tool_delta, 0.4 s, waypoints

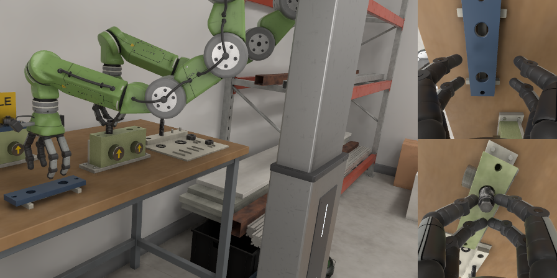R -295 285 1218, 0 100 0, -98 0 18, 20, tips 19 -19 146, 18 17 147, -18 7 143, -18 -7 143. L -392 358 942, 0 100 0, -82 0 57, 70, tips 18 44 147, 18 -42 147, -18 -42 147, -18 43 147. Base. Camera 426, 2 25 97, 100 -9 0

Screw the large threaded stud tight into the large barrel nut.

R484498468499500491512t500495499i500506499m500513502r500487502 L500500500500500500501t500500500i500500500m500500500r500500500 B500500500
